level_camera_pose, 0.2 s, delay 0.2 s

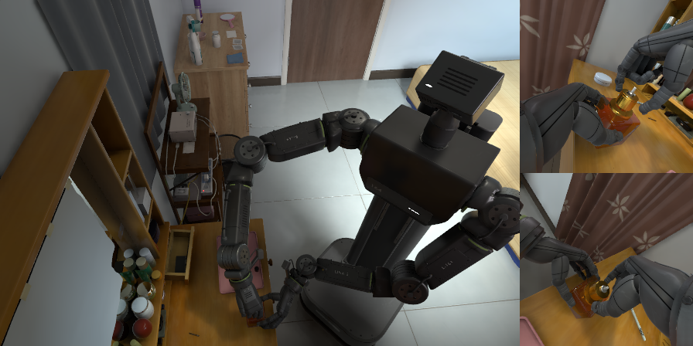R -22 959 310, -2 100 3, 45 3 -89, 23, tips 13 14 105, 12 64 105, 5 36 62, -9 34 55, -18 33 50. L -5 1010 315, -91 41 -12, -13 1 99, 52, tips 14 -10 105, 18 -75 107, 4 -74 106, -10 -75 102, -23 -72 92. Base. Camera 1805, 0 75 66, 100 0 0
R494740328498600503545503411023t500500500i500500500m500500500r500500500l500500500 L499752329409541488487501599052t500500500i500500500m500500500r500500500l500500500 B500500500

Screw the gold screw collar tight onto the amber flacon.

R495740327499600501591501460012t499508500i500491500 L499753329409541488487501599037t501458486i500512501m500521497r500507500l499499500
